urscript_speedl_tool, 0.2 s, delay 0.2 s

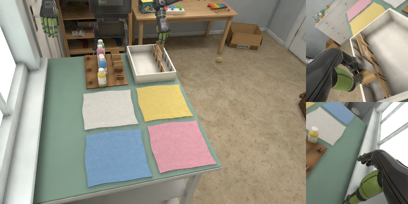R -454 620 1128, 0 100 0, 18 0 -98, 96, tips 15 -12 123, 21 106 124, 4 106 125, -13 107 122, -28 104 102. L 103 767 1324, 4 100 -7, -30 8 95, 0, tips 15 -39 124, 25 -53 125, 7 -54 126, -10 -43 56, -22 -42 51. Base. Camera 1682, 5 70 71, 100 -7 0

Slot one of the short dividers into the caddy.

speedl(in_tool([0.000, 0.000, 0.000, 0.00, 0.00, 0.00]), a=5) # right
rq_move(0) # right
set_thumb([0.000, 0.000, 0.000]) # right
set_index([0.000, 0.000, 0.000]) # right
set_middle([0.000, 0.000, 0.000]) # right
set_ring([0.000, 0.000, 0.000]) # right
set_little([0.000, 0.000, 0.000]) # right
speedl(in_tool([0.001, 0.000, 0.007, 0.00, 0.00, 0.00]), a=5) # left
rq_move(255) # left
set_thumb([0.000, 0.000, 0.000]) # left
set_index([0.000, 0.000, 0.000]) # left
set_middle([0.000, 0.000, 0.000]) # left
set_ring([0.000, 0.000, 0.000]) # left
set_little([0.000, 0.000, 0.000]) # left
set_base([0.000, 0.000, 0.00])
